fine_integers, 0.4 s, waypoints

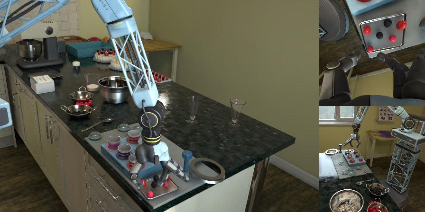R 478 -460 81, 3 -3 -100, 82 -58 4, 47, tips 0 -44 176, 30 124 157, 0 26 178, -30 124 157. Camera -228 -998 782, 73 55 -41, 61 -79 5
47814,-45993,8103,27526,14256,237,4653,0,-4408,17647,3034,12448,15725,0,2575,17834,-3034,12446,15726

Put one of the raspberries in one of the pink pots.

47788,-45989,8118,27523,14265,236,2716,0,-2947,17604,3034,12480,15698,0,2197,17785,-3034,12478,15698
